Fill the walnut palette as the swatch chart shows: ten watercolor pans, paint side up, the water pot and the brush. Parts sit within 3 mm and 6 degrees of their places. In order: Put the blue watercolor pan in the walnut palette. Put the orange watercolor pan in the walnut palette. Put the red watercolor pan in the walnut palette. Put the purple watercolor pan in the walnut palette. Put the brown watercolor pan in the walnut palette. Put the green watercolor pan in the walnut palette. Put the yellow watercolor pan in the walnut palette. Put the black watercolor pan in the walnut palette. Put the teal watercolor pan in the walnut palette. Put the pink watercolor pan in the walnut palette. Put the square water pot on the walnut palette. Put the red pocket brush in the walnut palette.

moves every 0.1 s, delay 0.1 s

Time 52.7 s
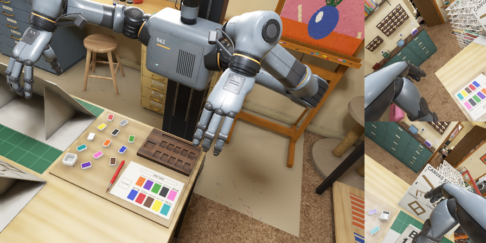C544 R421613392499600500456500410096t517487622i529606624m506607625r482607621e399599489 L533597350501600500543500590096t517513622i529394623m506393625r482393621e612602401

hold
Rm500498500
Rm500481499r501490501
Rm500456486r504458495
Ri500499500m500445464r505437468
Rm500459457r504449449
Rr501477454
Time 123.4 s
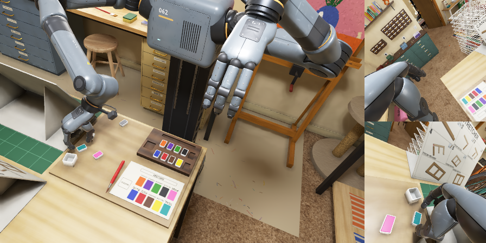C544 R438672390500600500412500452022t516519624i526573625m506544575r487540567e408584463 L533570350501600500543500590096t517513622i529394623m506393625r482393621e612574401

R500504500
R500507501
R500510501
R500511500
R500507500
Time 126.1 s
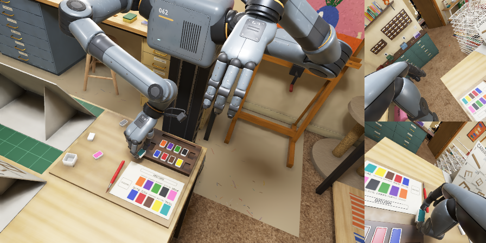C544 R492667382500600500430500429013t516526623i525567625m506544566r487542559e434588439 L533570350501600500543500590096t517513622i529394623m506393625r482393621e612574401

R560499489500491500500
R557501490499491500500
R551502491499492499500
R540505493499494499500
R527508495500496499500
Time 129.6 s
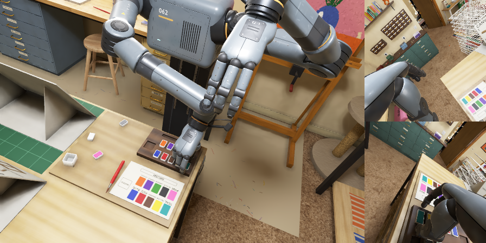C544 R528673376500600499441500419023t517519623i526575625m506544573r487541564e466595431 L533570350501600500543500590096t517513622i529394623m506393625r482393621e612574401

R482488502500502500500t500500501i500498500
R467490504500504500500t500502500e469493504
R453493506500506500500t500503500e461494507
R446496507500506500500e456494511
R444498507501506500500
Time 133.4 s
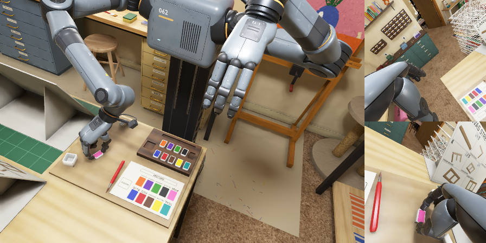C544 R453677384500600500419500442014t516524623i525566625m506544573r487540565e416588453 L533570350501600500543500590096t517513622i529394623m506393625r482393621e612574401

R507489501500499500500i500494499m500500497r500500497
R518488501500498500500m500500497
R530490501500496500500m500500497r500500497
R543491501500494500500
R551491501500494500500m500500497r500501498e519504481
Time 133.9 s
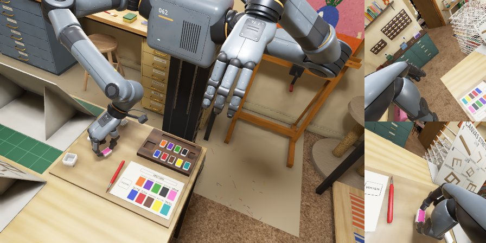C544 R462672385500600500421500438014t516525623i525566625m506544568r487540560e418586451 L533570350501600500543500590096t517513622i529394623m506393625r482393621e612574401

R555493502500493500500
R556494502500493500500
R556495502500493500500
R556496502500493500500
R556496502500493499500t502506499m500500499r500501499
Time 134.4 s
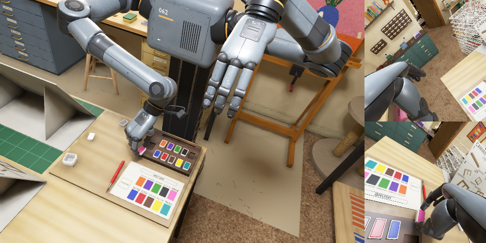C544 R492668386500600500430500428014t516525623i525566625m506544566r487541559e433588440 L533570350501600500543500590096t517513622i529394623m506393625r482393621e612574401

R556497502500493499500
R555499502500493500500
R553500502500493500500
R548501502500494500500e536509492
R541504501500495499500
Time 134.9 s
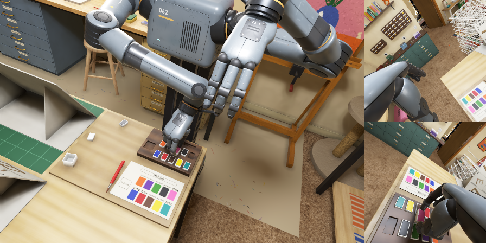C544 R522667388500600500440500420014t517525623i525566625m506544565r487542558e454591432 L533570350501600500543500590096t517513622i529394623m506393625r482393621e612574401

R529507501500496499500
R517508501499497500500
R508505500
hold
hold
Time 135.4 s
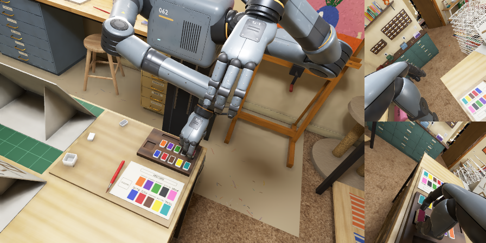C544 R533670388499600500444500417014t517525623i525566625m506544565r487542558e466594431 L533570350501600500543500590096t517513622i529394623m506393625r482393621e612574401

hold
hold
R500502500500501500500
R500505500500502500500
R500505500
R500504501
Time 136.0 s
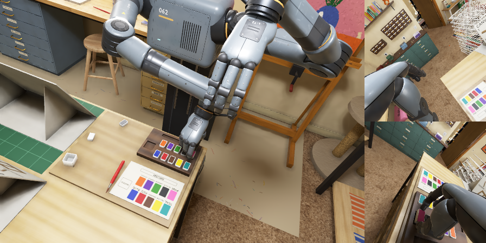C544 R533672388500600500443500418014t517525623i525566625m506544565r487542558e466595431 L533570350501600500543500590096t517513622i529394623m506393625r482393621e612574401

R500503501
R500503501
R500502500
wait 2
Rt501503499i500497499
Rt500501500i500501500
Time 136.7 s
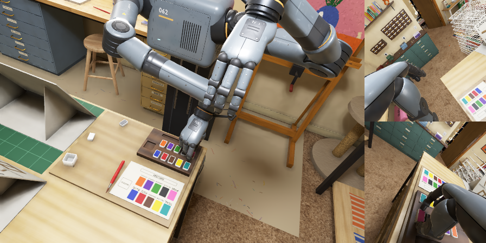C544 R533673388500600500443499418014t517525623i525566625m506544565r487542558e467596431 L533570350501600500543500590096t517513622i529394623m506393625r482393621e612574401

Rt500499500
Rt500499500i500502500
R500501500t500498500i500503500
Rt500497500i500504500
Rt500492500i501510500m500500504r500499503
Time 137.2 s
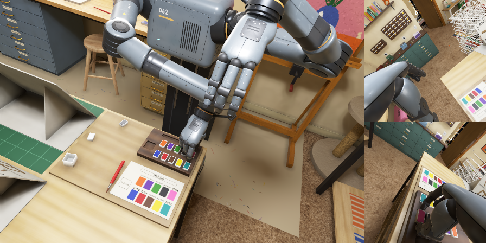C544 R533673388500600500443499418016t517523623i525567625m506544565r487542558e467596431 L533570350501600500543500590096t517513622i529394623m506393625r482393621e612574401

Rt500492500i501511500m500500506r500499505
Rt500492500i501510500m500499507r500498506
Rt500497500m500500505r500499505
R497497500500501500500t500501500m500500504r500499504
R493491499500502500500t500503500i500502501
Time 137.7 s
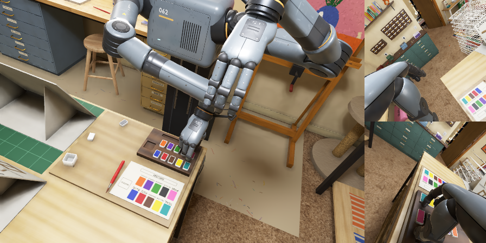C544 R533673389500600500443500418029t517514623i526576624m506543572r487540564e467596431 L533570350501600500543500590096t517513622i529394623m506393625r482393621e612574401

R482488497500507500500t500505500i500498500m500500501r500500501
R466489496500513500500t500508500i499493500m500500497r500500498
R453492495500517500500t501508499i500495499r500500497
R447494495500519500500t500498500i500501500m500500501r500500501e468498506
R444495496501520500500e468502508
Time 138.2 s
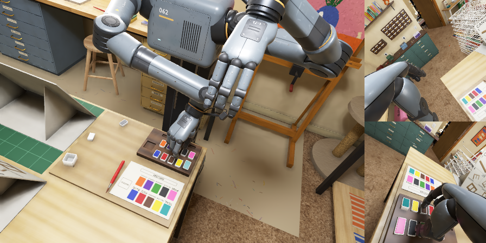C544 R520668387500600499430499429019t517522623i526572624m506544572r487540565e458593432 L533570350500600500543500590096t517513622i529394623m506393625r482393621e612574401

R444496496501521500500
R444497495500521500500
R444498495500521500500
R444498495501521501500
R444498494501521501500
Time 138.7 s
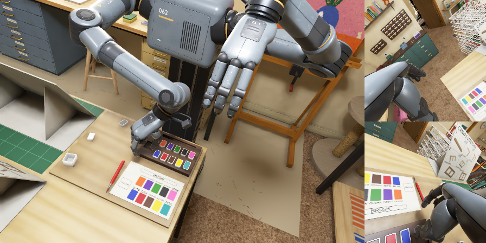C544 R490666383501600500408500461026t517517623i526575624m506544575r487540567e440592437 L533570350501600500543500590096t517513622i529394623m506393625r482393621e612574401

R444499495500521500500
R444499495500521500500
R444500495500520500500
R444501495500520501500
R446502495500520501500
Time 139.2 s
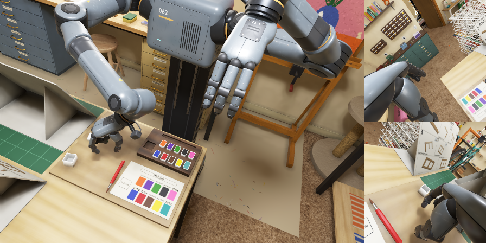C544 R459665380500600500400500499026t517517623i526575624m506544575r487540567e429592443 L533570350501600500543500590096t517513622i529394623m506393625r482393621e612574401

R451502495500519500500
R459504496500515500500
R471506498500511500500
R483505499500506500500
hold
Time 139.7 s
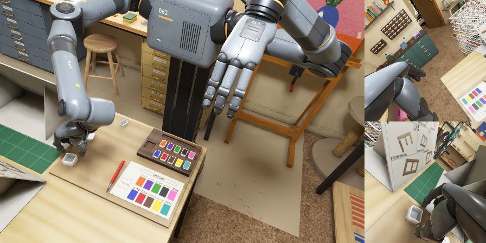C544 R435667377500600500405500530026t517517623i526575624m506544575r487540567e425594446 L533570350501600500543500590096t517513622i529394623m506393625r482393621e612574401

R499500499
R500500500500500501500
hold
R501500500
Re502490498
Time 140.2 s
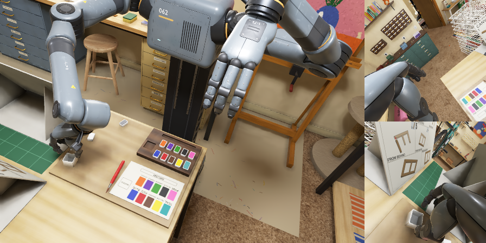C544 R433668377500600500405500532026t517517623i526575624m506544575r487540567e425594446 L533570350501600500543500590096t517513622i529394623m506393625r482393621e612574401

Re505483494
Re505480495
Re506482494
Re507482495 Le500500500
hold
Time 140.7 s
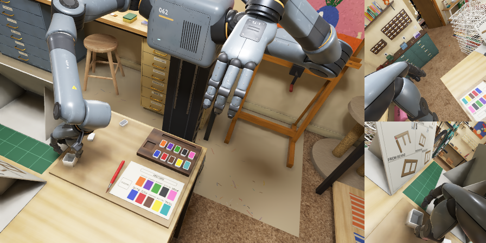C544 R434668376500600500405500532026t517517623i526575624m506544575r487540567e428586443 L533570350501600500543500590096t517513622i529394623m506393625r482393621e612574401

hold
hold
R499503501
R498507501500501499500
R499514501
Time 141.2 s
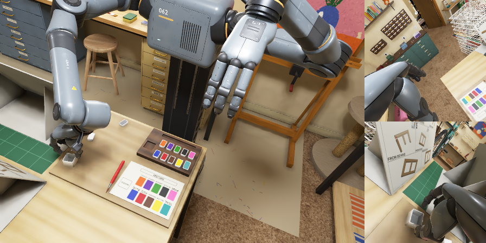C544 R433669377500600500405500532026t517517623i526575624m506544575r487540567e429584443 L533570350501600500543500590096t517513622i529394623m506393625r482393621e612574401

R500518500
R500514500
hold
hold
hold
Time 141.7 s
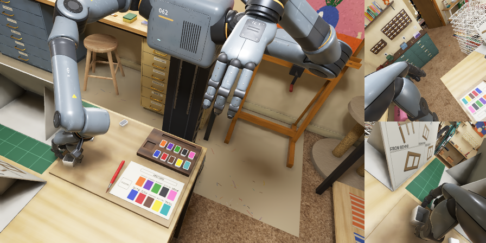C544 R433675377501600500406500533026t517517623i526575624m506544575r487540567e430588442 L533570350501600500543500590096t517513622i529394623m506393625r482393621e612574401

hold
Rt500503500i500498500
Rt500505500i500496500
Rt500505500
Rt500504500i500496500
Rt500504500i500497500
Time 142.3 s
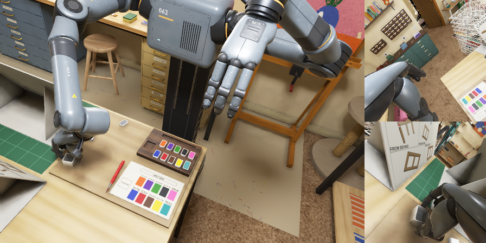C544 R433675377501600500406500533020t517521623i526572624m506544575r487540567e430588442 L533570350501600500543500590096t517513622i529394623m506393625r482393621e612574401

Ri500497500
Rt500501500i500499500
Rt501504499i500496499m500500498r500500498
R501499501t501505499i500495499m500500497r500500497
R503494501499498500500t501506499i500494499m500500497
R506489502499496500500m500500497r500500497
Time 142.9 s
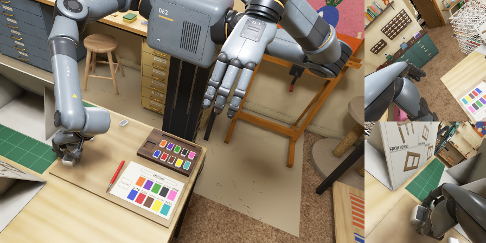C544 R434674377501600500405501533017t517524623i526570624m506544572r487540565e430588442 L533570350501600500543500590096t517513622i529394623m506393625r482393621e612574401

R516487506500490499500m500500497r500500497
R529489510500483499500m500500497r500500497
R539490512499477498500m500500497r500500497
R545492514499473498500
R548493514499471498500m500500497r500501498e501480502
